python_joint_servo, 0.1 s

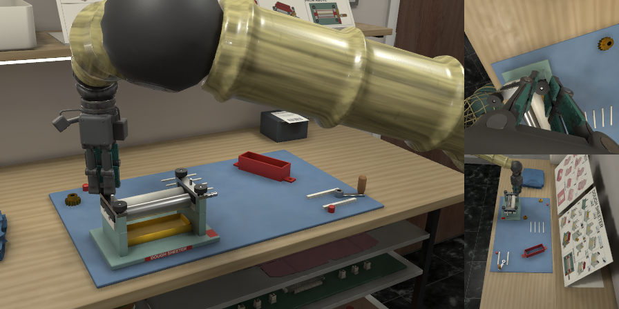R joints 107 1 -74 92 73 -74 112, 617 -728 136, 0 0 -100, -35 -94 0, 22. Torso joints 605. Base. Camera 653 220 562, -28 -89 -37, -96 29 3
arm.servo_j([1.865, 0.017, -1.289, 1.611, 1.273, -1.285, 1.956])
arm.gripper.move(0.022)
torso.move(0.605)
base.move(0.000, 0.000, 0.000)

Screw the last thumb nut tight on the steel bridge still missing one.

arm.servo_j([1.865, 0.017, -1.288, 1.610, 1.273, -1.287, 1.956])
arm.gripper.move(0.035)
